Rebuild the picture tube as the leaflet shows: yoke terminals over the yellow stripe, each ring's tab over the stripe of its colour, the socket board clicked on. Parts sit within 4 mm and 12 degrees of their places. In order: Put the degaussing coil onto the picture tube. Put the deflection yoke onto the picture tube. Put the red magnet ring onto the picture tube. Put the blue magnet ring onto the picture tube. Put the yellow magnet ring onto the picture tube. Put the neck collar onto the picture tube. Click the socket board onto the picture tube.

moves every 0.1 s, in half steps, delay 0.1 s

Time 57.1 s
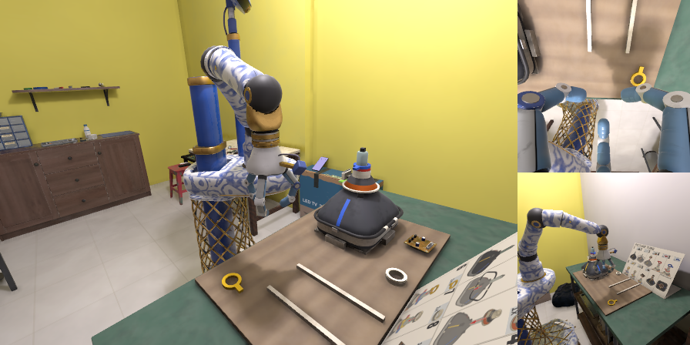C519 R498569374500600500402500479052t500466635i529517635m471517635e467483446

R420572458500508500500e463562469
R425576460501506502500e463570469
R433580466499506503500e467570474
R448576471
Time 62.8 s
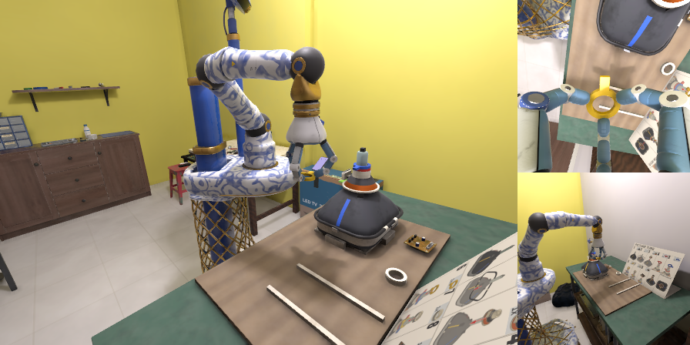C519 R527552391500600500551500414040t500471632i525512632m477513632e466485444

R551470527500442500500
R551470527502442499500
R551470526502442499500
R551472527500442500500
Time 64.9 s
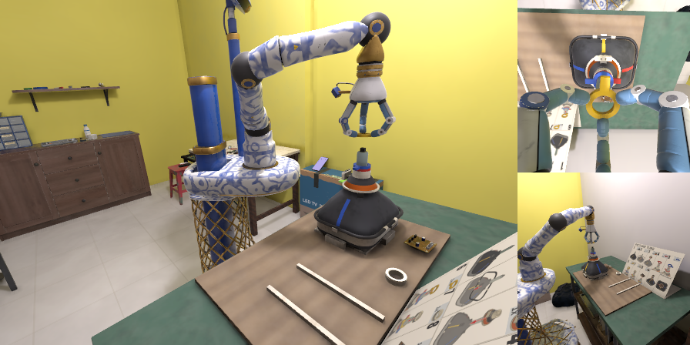C519 R569536414500600502597499523039t500471633i524513632m476513632e492488435

R502548499504494499500
R499538498t500508495m509494496
R500530500
R500528500
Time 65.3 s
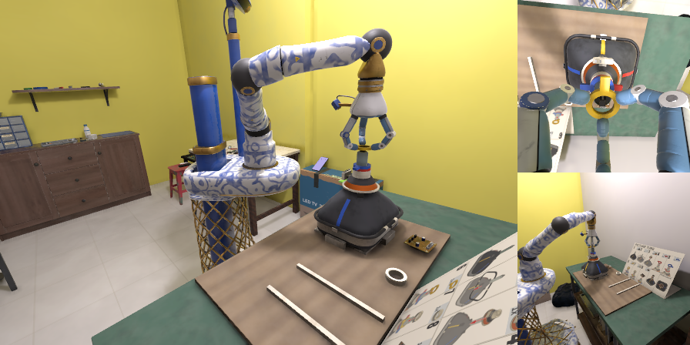C519 R569545414501600504596498526040t500471632i524513632m476513632e491492433

R500530500
R500536500
R500534500
R500526500
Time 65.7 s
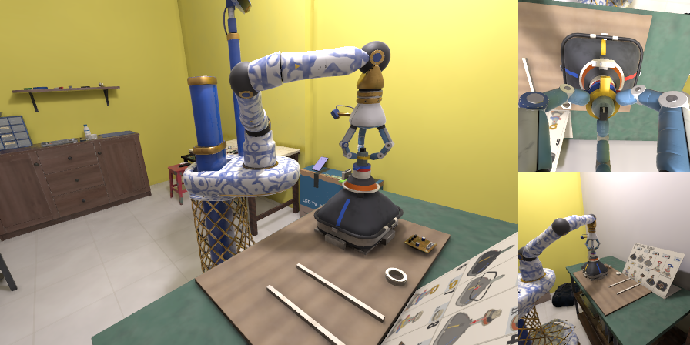C519 R569551414501600504596498526040t500471632i524513632m476512632e491494432

R500516500
hold
hold
R500500500i492494495m510495496
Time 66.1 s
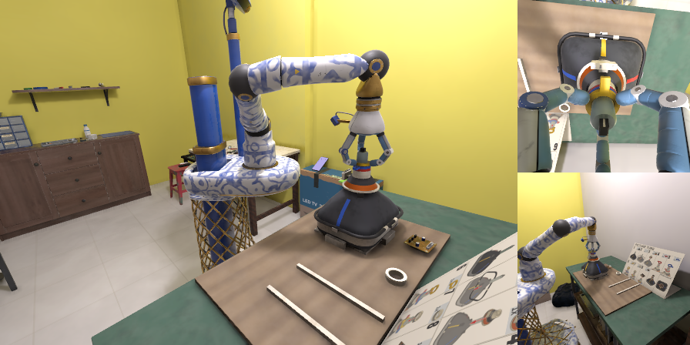C519 R569554414501600504596498526040t500471632i523513631m475512632e490495431

hold
hold
hold
hold
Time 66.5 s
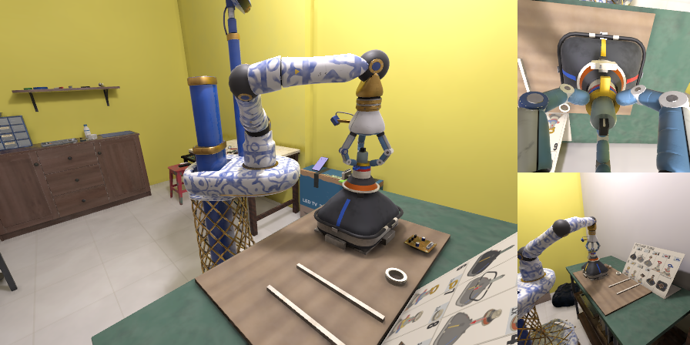C519 R569554414501600504596498526040t500471632i524513632m475512632e490495431

R500500500
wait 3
Rt500506497i495495497m507496497
Rt500501499i499499499m502499499
Rt500499500i501500500m499500500
Rt500498500i501501500m499501500
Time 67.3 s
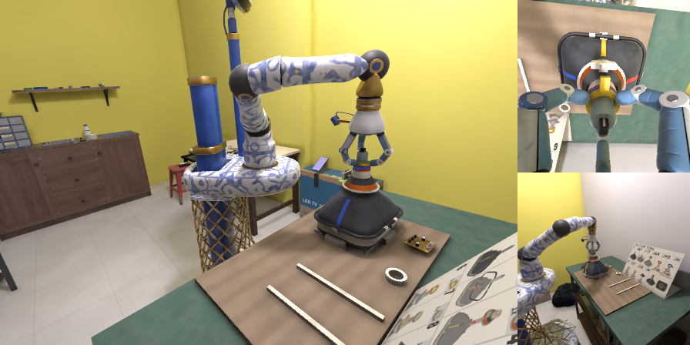C519 R569554414501600504596498526041t500470632i524513632m475513632e490495431

Rt500498500i502501500m498501500
Rt500497501i502502500m498501500
Rt500496502i504503502m496502501
Rt500497502i503503503m497502502
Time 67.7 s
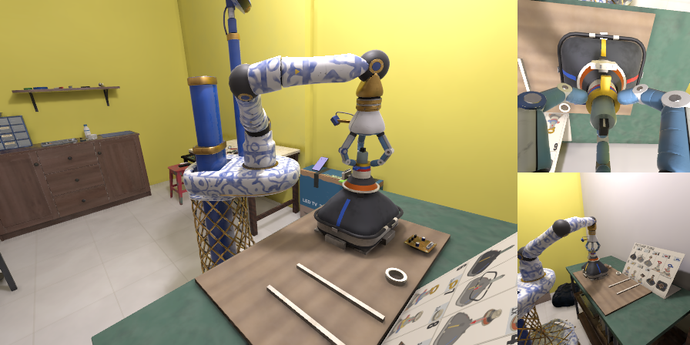C519 R569554414501600504596498526047t500467633i527514632m473514633e490495431

Rt500499502m498503502
hold
R500496500i501501501
R500490500
R500478500
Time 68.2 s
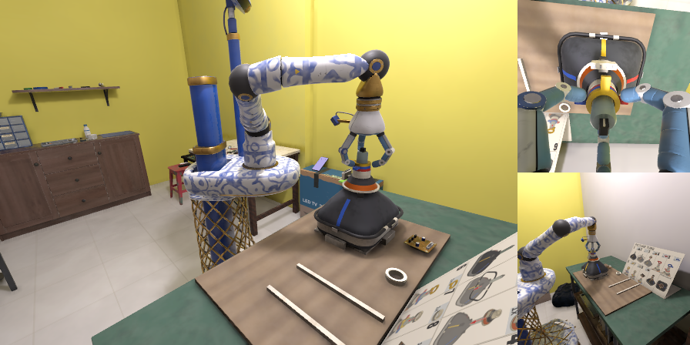C519 R569554414501600504596498526051t500466635i529517635m471517634e490495431

R500462500
R501446497
R500434494
R501438480500504500500
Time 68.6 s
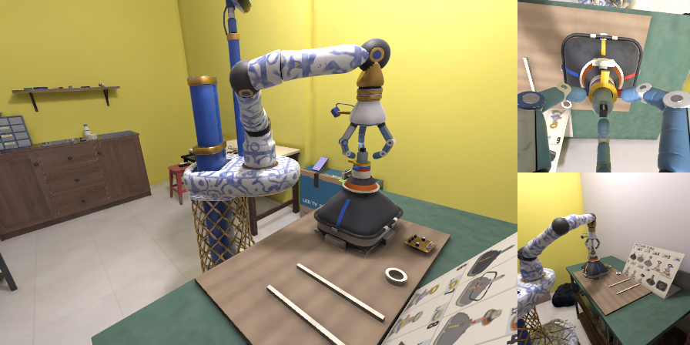C519 R569545413501600504597498526052t500466635i529517635m471517634e492491434

R502466454499512503500
R502500426499522503500
R501532412499536503500
R500554410496546501500
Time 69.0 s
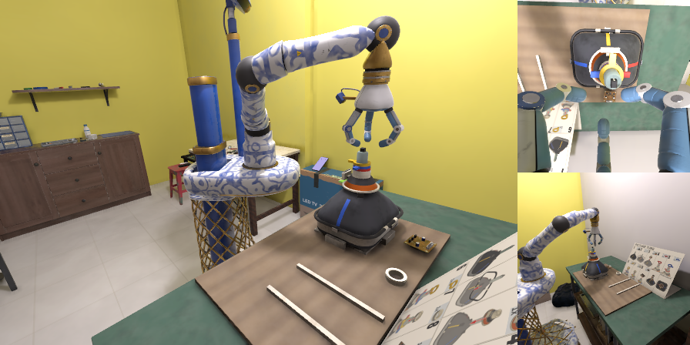C519 R570540402500600504599499515052t500466635i529517635m471517634e498492433

R502568411494552502500
R501576414496554501500
R501582418496554501500
R500586423494554502500
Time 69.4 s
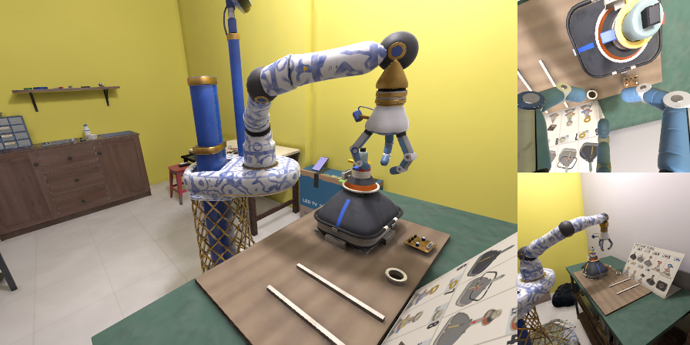C519 R570554384500600504598500478052t500466635i529517635m471517634e505501428

R502588426494554502500
R501590431494554502500
R501594435494554502500
R502596444496548500500
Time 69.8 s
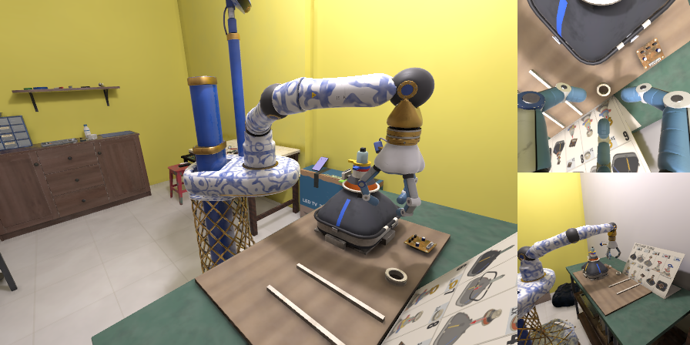C519 R571572369500600502582501443052t500466635i529517635m471517634e515514426

R502594454496536500500
R502582465496524501500
R501560480496512501500
R501540491
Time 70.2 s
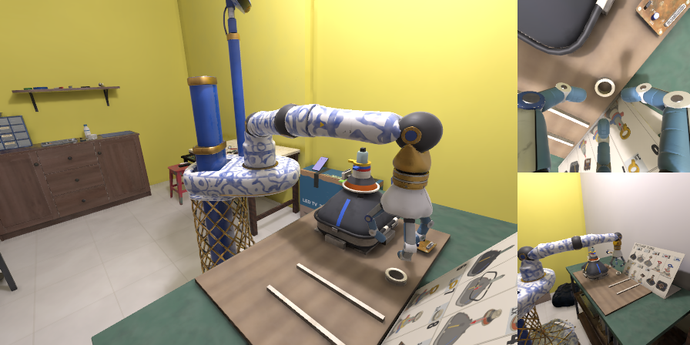C519 R571590361500600501567501426052t500466635i529517635m471517634e523526426

R499518496497502499500
R501506497
hold
hold
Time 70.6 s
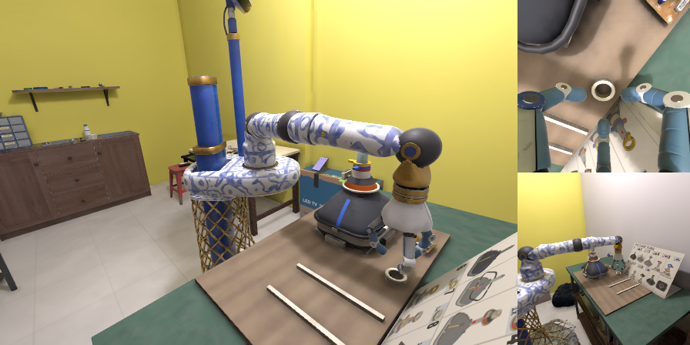C519 R571593360500600500566500425052t500466635i529517635m471517634e523527425

R499514498
R497530497
R497546497
R499552496498500501500e509516501
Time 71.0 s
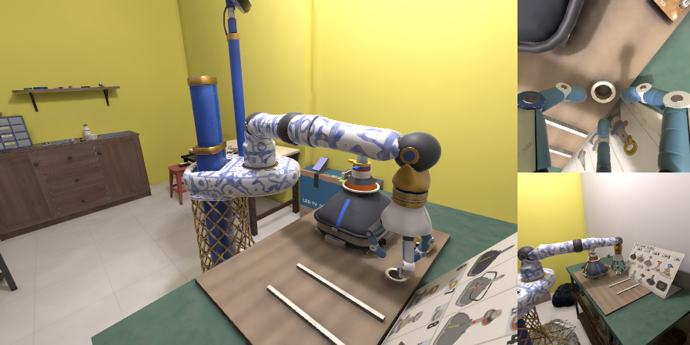C519 R571597359500600500566500425052t500466635i529517635m471517634e523530425

R501542497e514508503
R502526499e510502503
R500512500
hold
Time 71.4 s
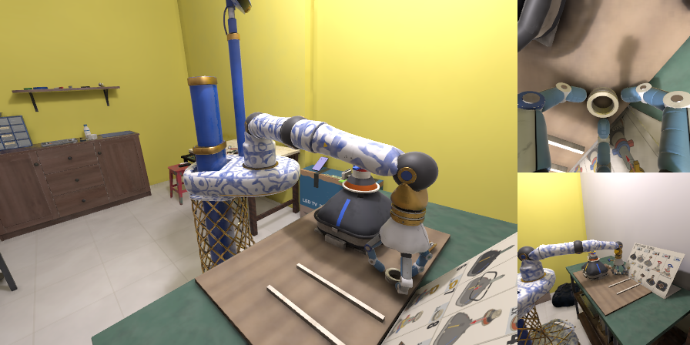C519 R571605359500600500566500425052t500466635i529517635m471517634e525532426

hold
hold
Rt500506498i496498498m504498498
hold
Ri496498498m504498498
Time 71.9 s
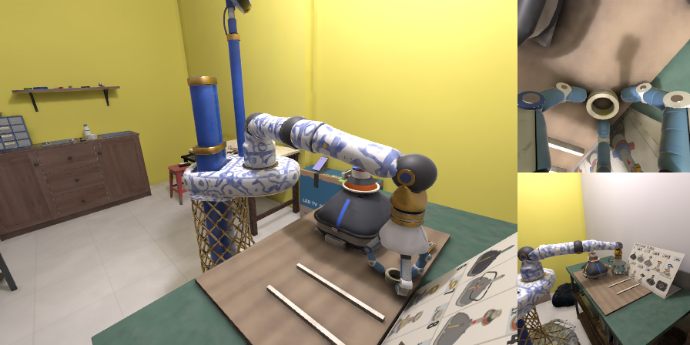C519 R571606359500600500566500425050t500467634i529517635m471517634e525532426

Rt500501499i497498499m504498499
Ri495497500m504497500
Ri495497500m504497500
Rt500496501i499500499m504498500
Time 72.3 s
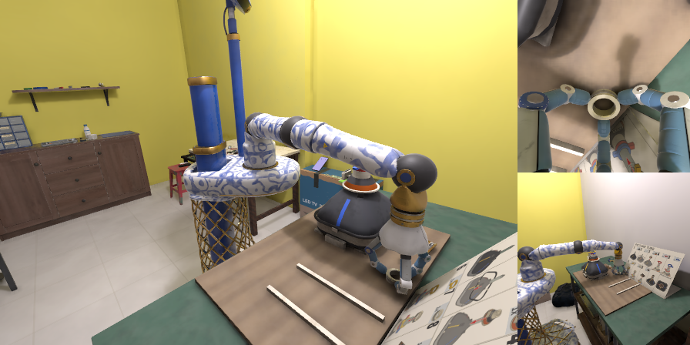C519 R571606359500600500566500425040t500471633i524514633m477513633e525532426

Rt500505499i497498498m503499498
Rt500509497i492495495m508496495
Rt500514494i487492492m512493492
R500494500t500508496i490494494m508495495
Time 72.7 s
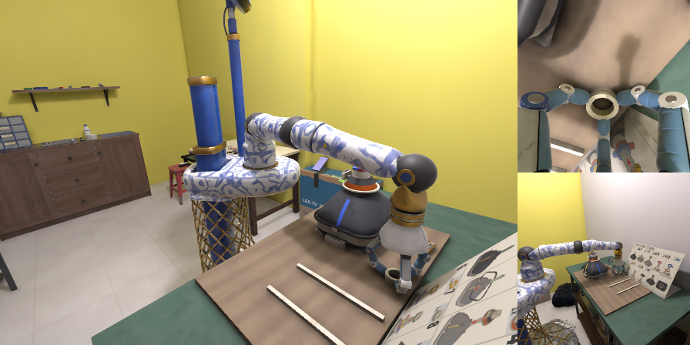C519 R571606359500600500566500425037t500472633i523513632m479513632e525532426

R500484500i491494495
R500466504t500507497
R499448509
R500426517
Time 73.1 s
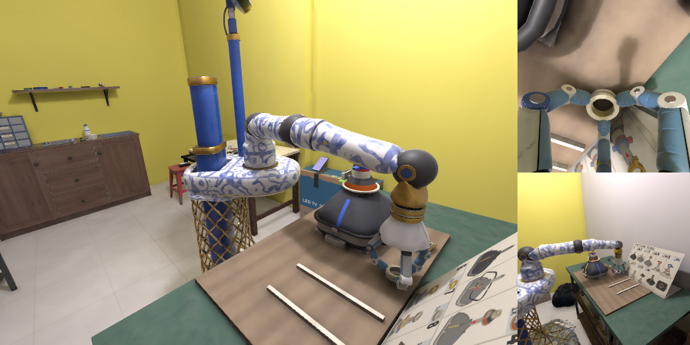C519 R570601360500600500566500425036t500473632i522513632m479513632e523527425

R500408528
R499396541t500508496i491494495m509495495
R498394550t500509496i489493494m510494494
R500396556t500510495i488493493m512494493
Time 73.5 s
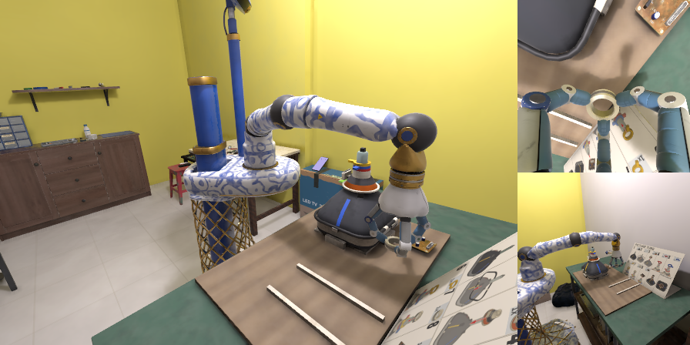C519 R570582366500600499566499425036t500473632i522513632m479513632e514509427

R499400558i487492493m512493493
R501402564t500510495
R500404566
R499406571e478428538
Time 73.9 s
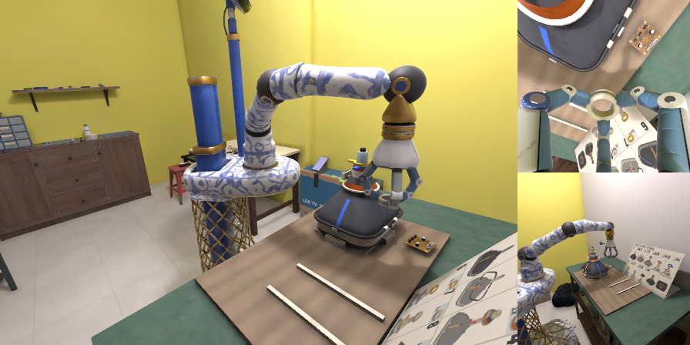C519 R570561379500600498566499425035t500473632i521514632m478512632e507494433

R498408574
R500410579504500499500
R501416581
R501428585
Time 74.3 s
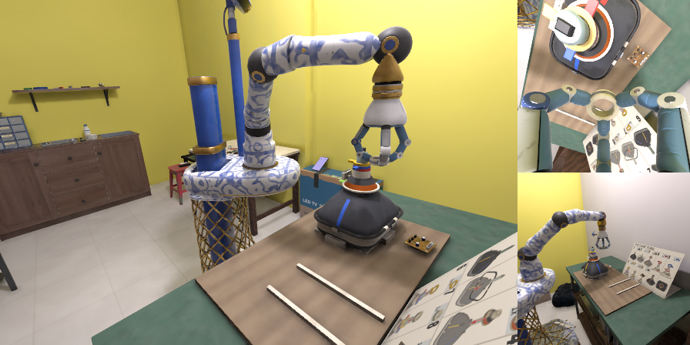C519 R570542394500600499566499425035t500473632i521514632m478512632e502479442

R500442590
R500464577i488492493m513494493
R500486556
R501500532
